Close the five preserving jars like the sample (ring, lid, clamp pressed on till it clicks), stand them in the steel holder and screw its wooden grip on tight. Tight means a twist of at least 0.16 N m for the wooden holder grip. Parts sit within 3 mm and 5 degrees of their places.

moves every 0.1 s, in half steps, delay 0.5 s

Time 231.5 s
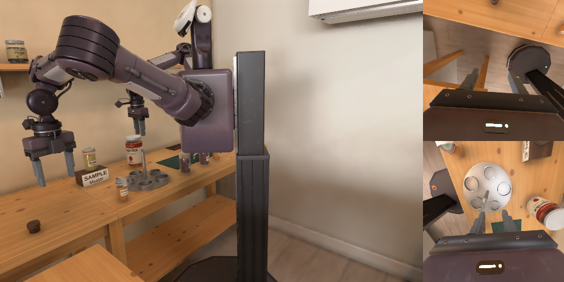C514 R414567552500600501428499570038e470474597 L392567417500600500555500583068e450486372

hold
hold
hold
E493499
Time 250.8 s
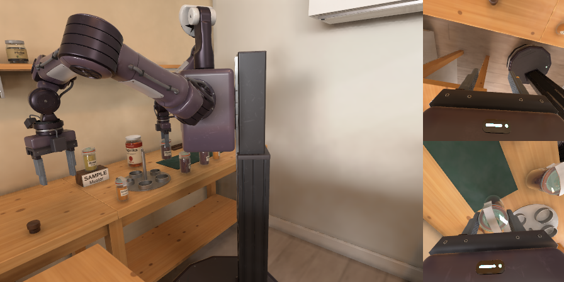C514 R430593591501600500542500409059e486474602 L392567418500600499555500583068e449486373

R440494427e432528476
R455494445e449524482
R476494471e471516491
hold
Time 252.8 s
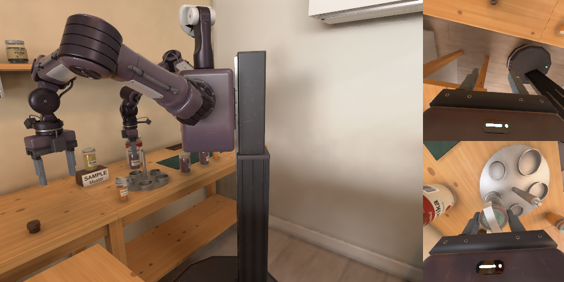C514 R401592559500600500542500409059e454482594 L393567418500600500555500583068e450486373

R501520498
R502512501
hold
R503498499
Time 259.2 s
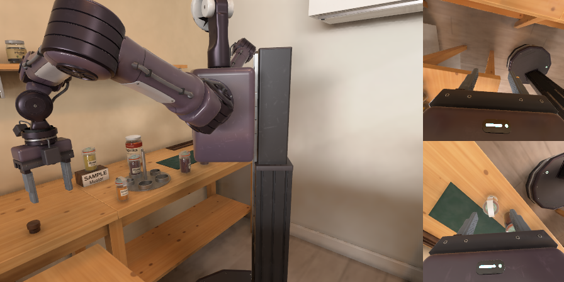C514 R504591619500600500516500401073e539475570 L402567395500600500557500582068e458486349

hold
hold
hold
hold
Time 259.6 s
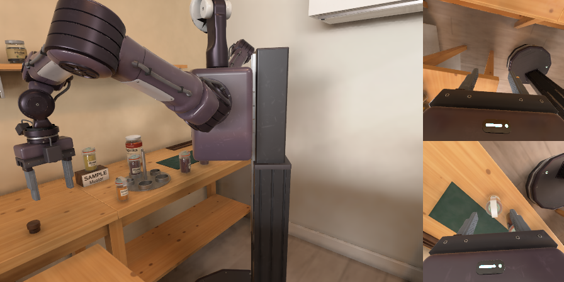C514 R504591619500600500516500401073e539475570 L402567396500600500557500582068e458486349

hold
hold
hold
R501520498500498500500
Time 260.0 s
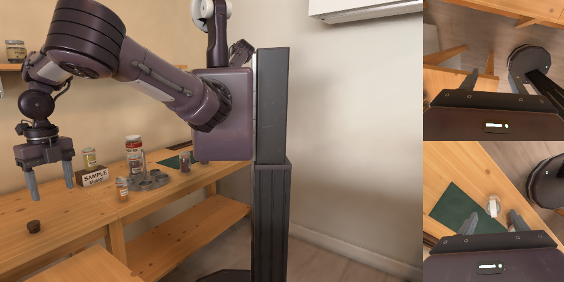C514 R504592620500600500516500401073e539475570 L402567396500600499557500582068e458486349

R499540497500496500500
R499548497
R501546498
R501540498
R503532499502500501500
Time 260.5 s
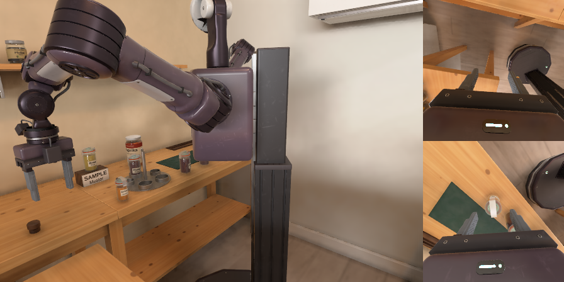C514 R504592620500600500517500401073e538476570 L402567396500600500557500582068e458486349

R502522496
R501514498
R501506498
hold
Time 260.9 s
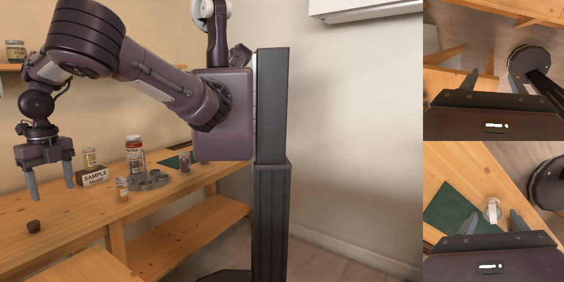C514 R504603619500600499518499402073e536481575 L402567396500600500557500582068e458486349

hold
R503498499500500500465
hold
hold
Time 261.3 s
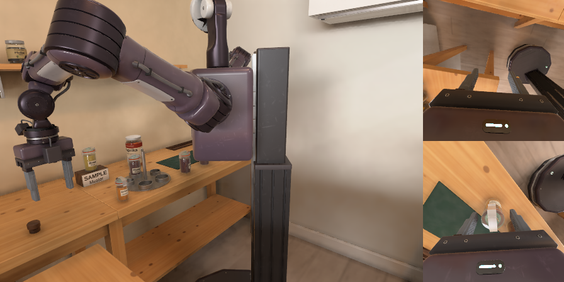C514 R504608619500600500518500402073e536483577 L402567396500600500557500582068e458486349

R501498498
hold
hold
hold
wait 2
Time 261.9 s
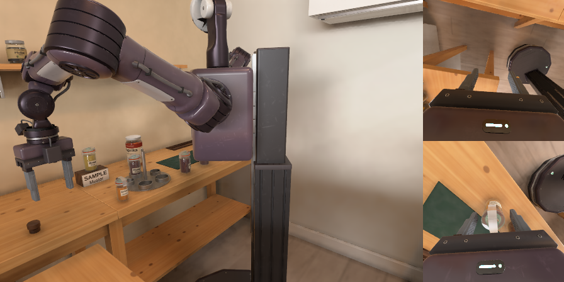C514 R504608619500600500518500402066e535483577 L402567396500600500557500582068e458486349

hold
R501476498
R501448498
R496420494e518464466
R489402486
R472394479
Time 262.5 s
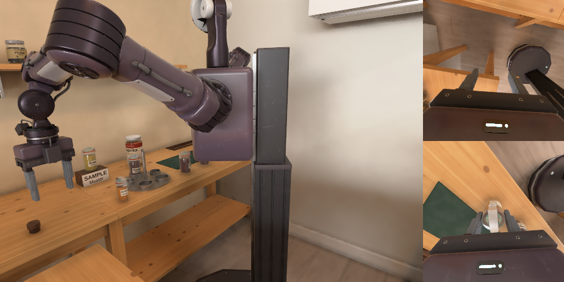C514 R504608619500600500518500402047e535483577 L402567396500600500557500582068e458486349

R455398468
R437416456e507480475
R424436445e504494491
R414464439
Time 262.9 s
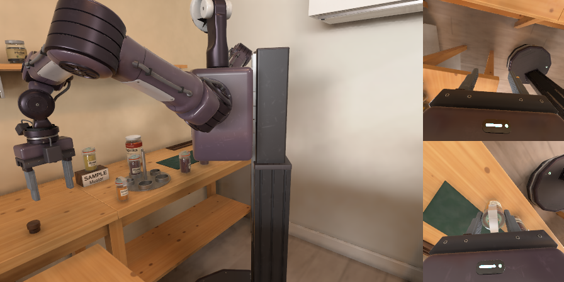C514 R503595619500600500518500402047e539475570 L402567396500600499557500582068e458486349

R407488433
R404504432
R404508432
R405512433
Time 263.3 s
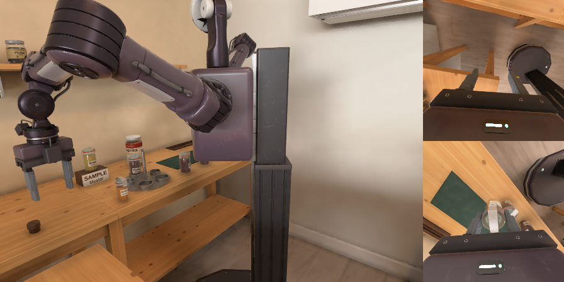C514 R492576611500600500518500402047e540470563 L402567396500600499557500582068e458486349

R405514433
R405520433
R411526435
R424534445
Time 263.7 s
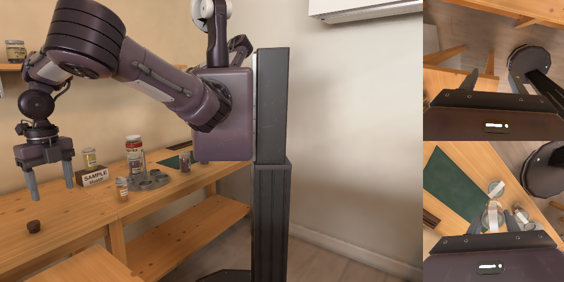C514 R471574597501600500518500402047e533472570 L402567396500600499557500582068e458486349

R436538453
R442540458
R445538462e424510503
R445538462e414484485
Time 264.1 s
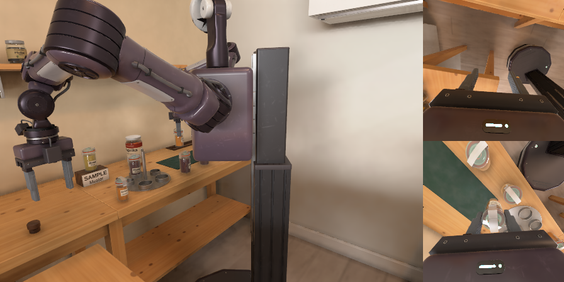C514 R450578582501600500518500402047e517481581 L402567396500600499557500582068e458486349

R449536462e417482480
R457532465
R471522478
R489506491
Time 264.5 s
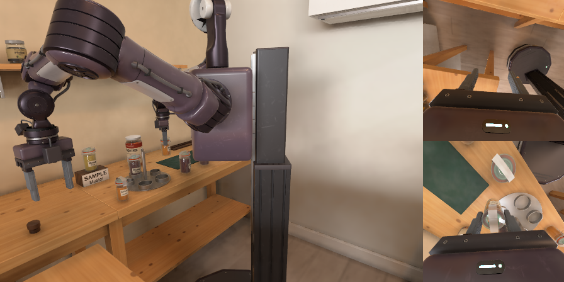C514 R436587572501600500518500402047e500489586 L402567396500600499557500582068e458486349

hold
hold
hold
hold
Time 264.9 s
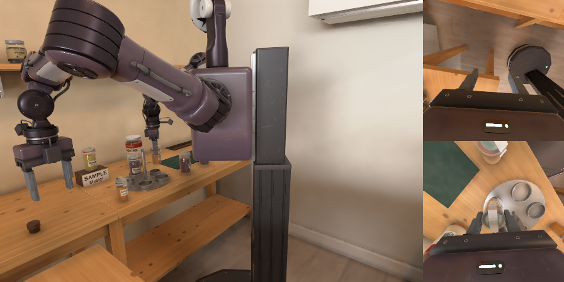C514 R425596565501600500518500402047e486487582 L402567396500600500557500582068e458486349

hold
hold
hold
R504496502
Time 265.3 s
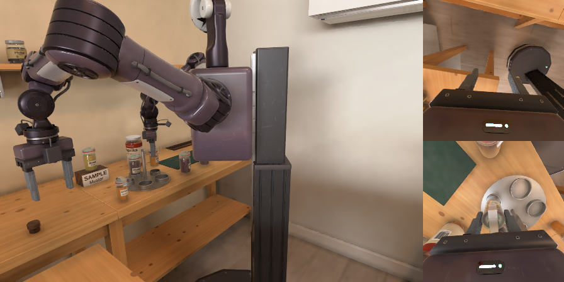C514 R424596564500600500518500402047e486486582 L402567396500600500557500582068e458486349

hold
R503498499
hold
hold
hold
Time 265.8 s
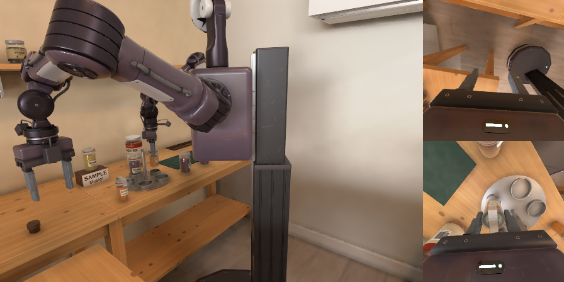C514 R424596564500600500518500402047e486486582 L402567396500600500557500582068e458486349

R502502496
R502508495
R502518496
R501526498
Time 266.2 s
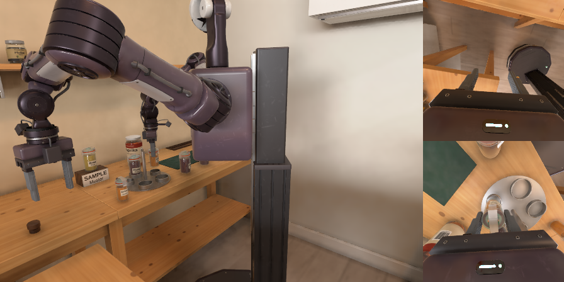C514 R424596564500600500518500402047e486486582 L402567396500600500557500582068e458486349

R501530498
R503528499
R503522499
R503514499
hold
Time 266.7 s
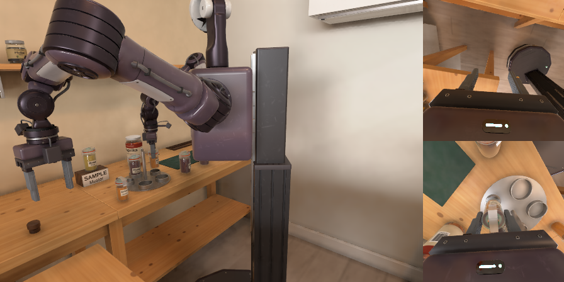C514 R424600564500600500518500402047e483488582 L402567396500600500557500582068e458486349

R502498501
hold
hold
R503500499500500500514
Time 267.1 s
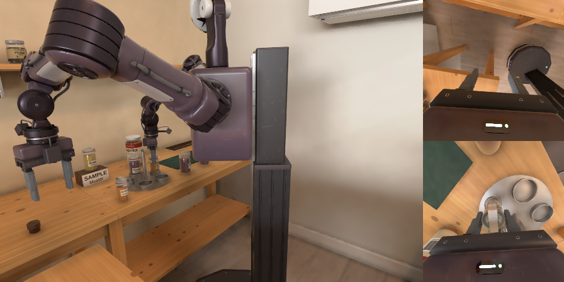C514 R424606564500600500518500402047e481490582 L402567396500600500557500582068e458486349

hold
hold
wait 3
R503494499
R503474499
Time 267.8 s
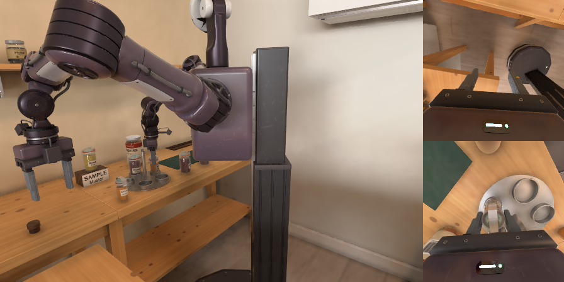C514 R424606564500600500518500402047e481490582 L402567396500600500557500582068e458486349

R502448501
R500418500
R503394499
R504380500
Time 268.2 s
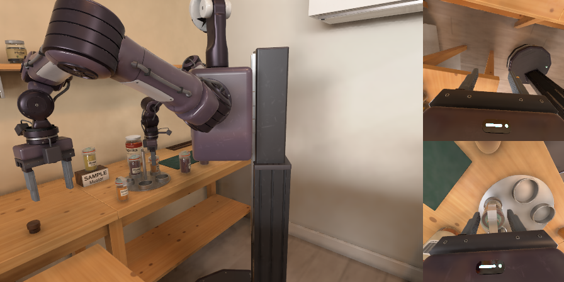C514 R424606564500600500518500402061e481490582 L402567396500600500557500582068e458486349

R513382506501504498523
R541426521501516498500
R568476538500528500500
R584504547500532500500e583522516
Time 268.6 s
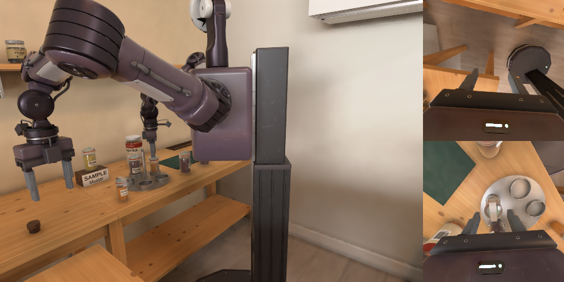C514 R424590564500600500518500402061e488484582 L402567396500600500557500582068e458486349

R590514548501534498500e577484489
R593518547501536498500e577470476
R599518552501540498500e581476471
R608520558500542500500e585486468
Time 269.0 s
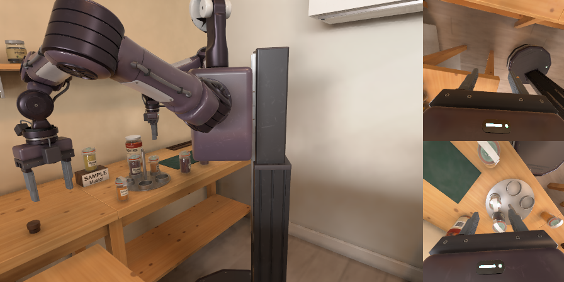C514 R432574568499600500507500400081e503483583 L402567395500600500557500582068e458486349

R613524560500544500500e580486464
R614524559501544498500e566484462
R608524556501542498500
R598524551500538500500
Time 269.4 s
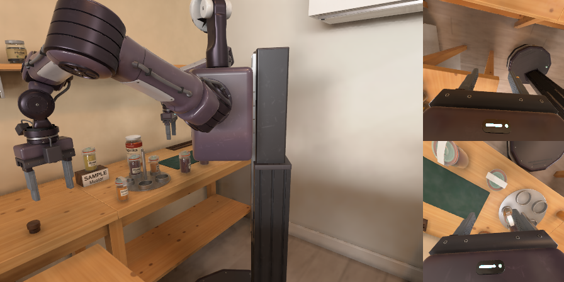C514 R452578580500600500479500402084e522479579 L402567396500600500557500582068e458486349

R573532538500528500500
R546538523501518498500
R523528513
R507510503
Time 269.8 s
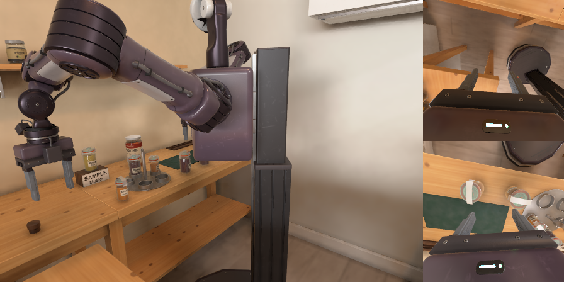C514 R476583593500600500449500414084e537476571 L402567396500600500557500582068e458486349

hold
hold
hold
hold
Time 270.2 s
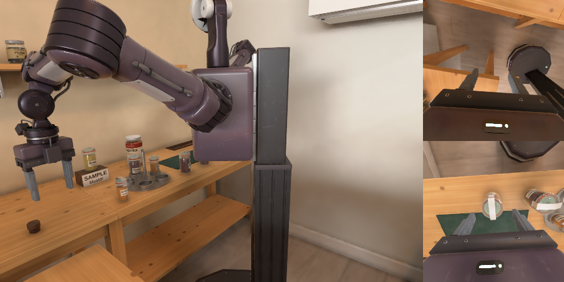C514 R487590599500600500436500423084e540476569 L402567396500600500557500582068e458486349

R501524498502502501500
R500548496
R499552497
R500540500499500502500
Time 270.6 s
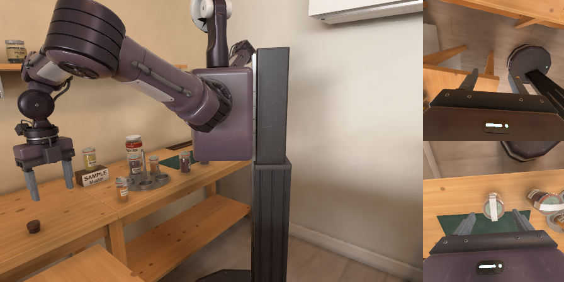C514 R487590599500600500436500423084e540476569 L402567396500600500557500582068e458486349

R503528499
R503518499
R501508498
R501502498
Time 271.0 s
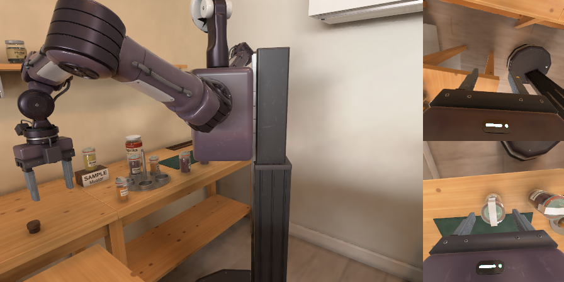C514 R487598599500600500436500423084e538480573 L402567396500600500557500582068e458486349

hold
R503498499500500500466
hold
hold
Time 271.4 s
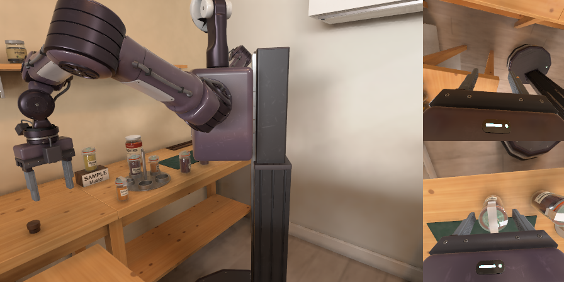C514 R487603599499600500436500423084e537482575 L402567396500600500557500582068e458486349

R501498498
hold
hold
hold
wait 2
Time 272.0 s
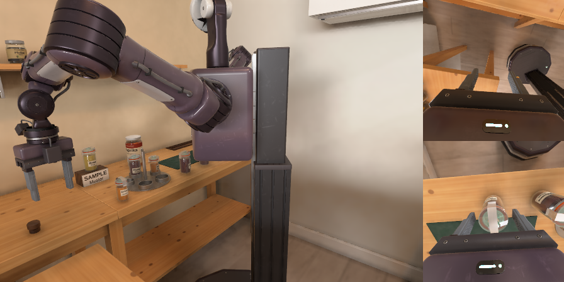C514 R487603599500600500436500423076e537482575 L402567396500600500557500582068e458486349

hold
hold
hold
R500500496
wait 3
R499476497
R498450495
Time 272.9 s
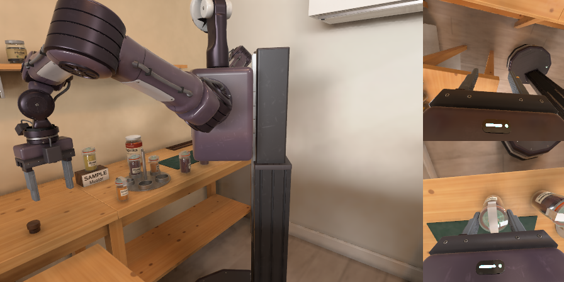C514 R487603599500600500436500423059e537482575 L402567396500600500557500582068e458486349

R493420490
R484400477e524470462
R466394458e526486472
R451402443e519506491
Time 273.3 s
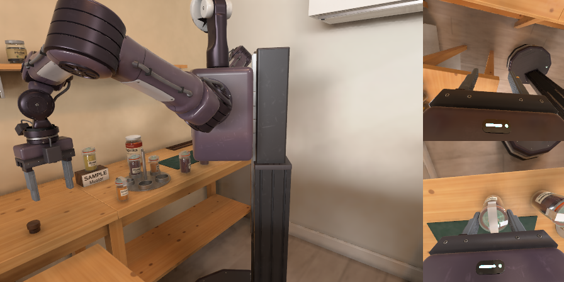C514 R487602598500600500436500423059e537481575 L402567396500600499557500582068e458486349

R439416432e500512509
R431432425e477508520
R423458414e452504533
R420484406e428508546
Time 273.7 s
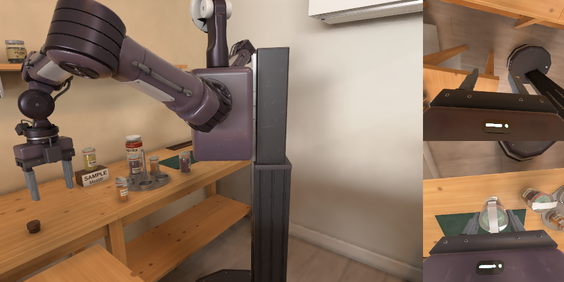C514 R482582594499600500436500423059e543475567 L402567396500600500557500582068e458486349

R419498404e410508549
R419506408e397514547
R434524424
R450540440e410542538
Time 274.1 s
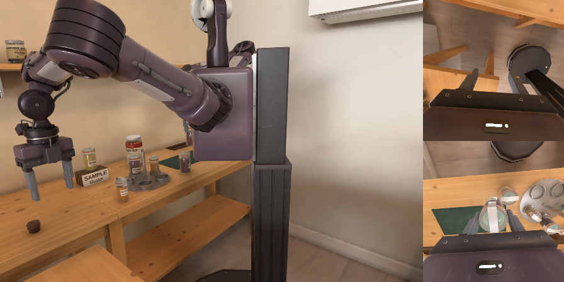C514 R467568577500600501436500423059e539477571 L402567396500600499557500582068e458486349

R458546452e415520518
R459554455e408490495
R460564453e397484484
R463562455e406496485
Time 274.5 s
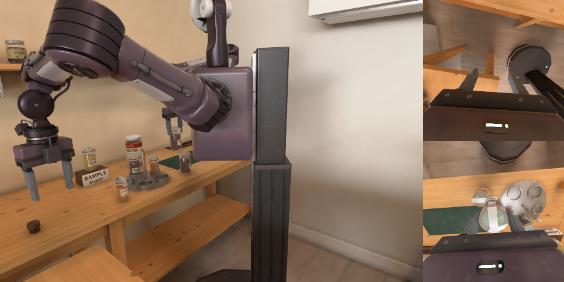C514 R451571558500600500436501423059e518480581 L402567396500600500557500582068e458486349

R470552464
R483532479
hold
hold
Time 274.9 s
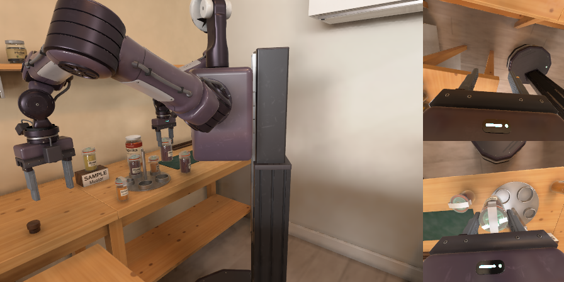C514 R441584548500600500436500424059e499481582 L402567396500600499557500582068e458486349

R502496501
hold
hold
hold
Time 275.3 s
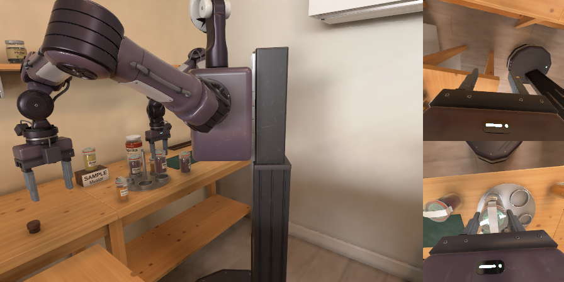C514 R437592543500600500436500424059e488482580 L402567396500600500557500582068e458486349

hold
hold
hold
R504496502
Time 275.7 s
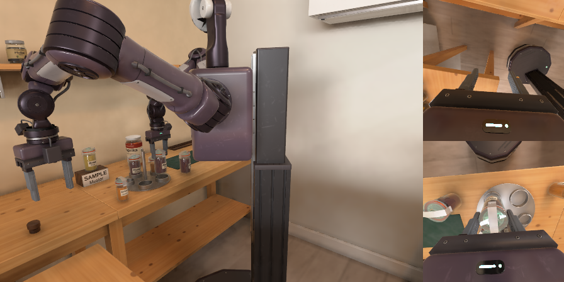C514 R437592543500600500436500423059e488481580 L402567396500600500557500582068e458486349

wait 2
R504514502
R505534502503500499500
R505538502
R500530500
R501520498
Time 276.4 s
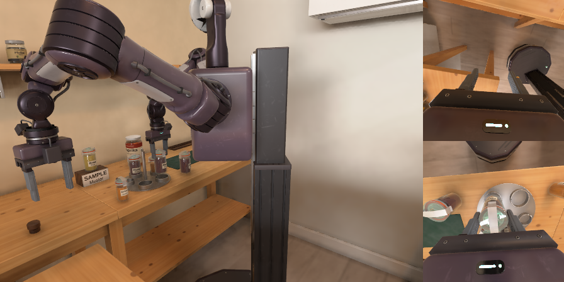C514 R437592543500600500436500423059e488482580 L402567396500600500557500582068e458486349

R503512499
hold
hold
hold
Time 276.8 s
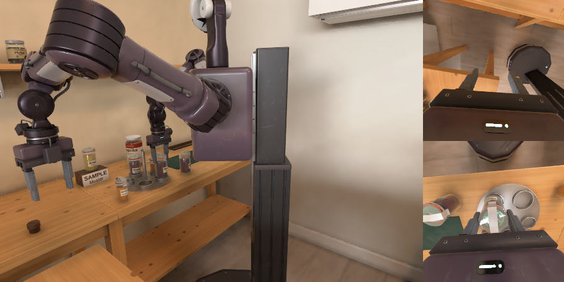C514 R437599544500600501436501423059e483484580 L402567396500600500557500582068e458486349

hold
R502500501500500500514
hold
hold
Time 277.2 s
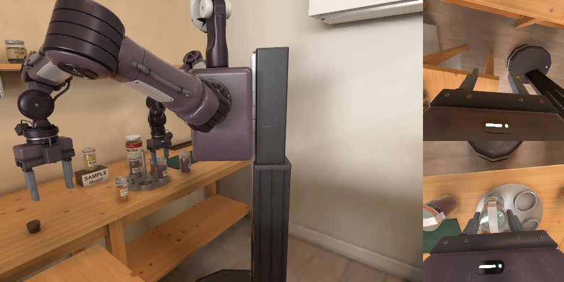C514 R437602544500600501436501423059e482485580 L402567396500600500557500582068e458486349

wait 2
R503498499
R503494499 L505500504500502500516
R503474499 L512504523500510500500
R502450501 L520508549500518500500
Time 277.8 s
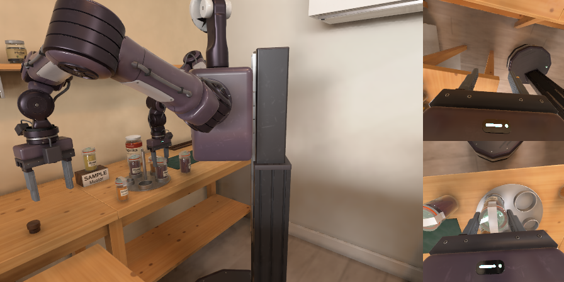C514 R437602544500600501436501423066e482485580 L402567396500600500557500582068e458486349

R504422502 L529512575500528500500
R506404507500502500500 L538516594500534500500e463484542
R512412541500514500500 L541518607502540501500e457482555
R522432576500524500500 L543520612502542501500e453484564
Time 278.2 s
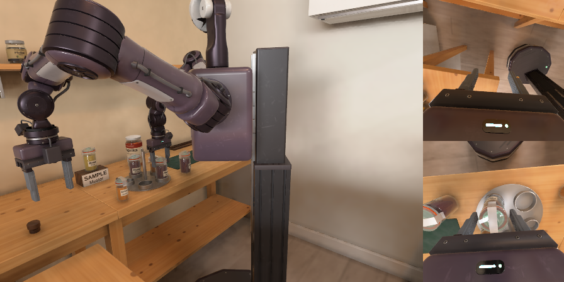C514 R437601544500600501436501423073e483484580 L403567397500600500558500581068e457486350

R528454597498532499500e583510511 L546522616500542500500e448486575
R531468606498536499500e570484490 L546522616500542500500e448490584
R531470611501536498500e558476483 L543522614503542499500e452494590
R531468606501534498500e545482483 L542522611503544499500e458496597
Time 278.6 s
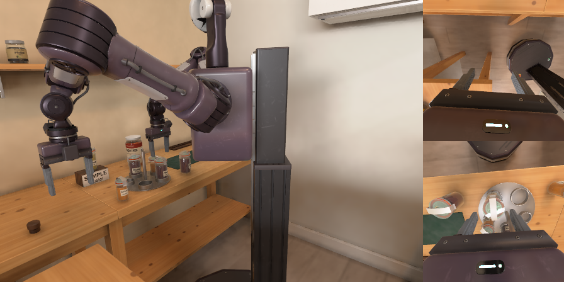C514 R438584545499600501434500425073e497480581 L409571414500600499575501566084e450483358

R529470601500534500500 L543520612502544501500e463500604
R527474594500532500500 L544520615502542501500e472504610
R524480577501526498500 L543520612502542501500e481506614
R518484557503520499500 L544522610501542498500e490510614
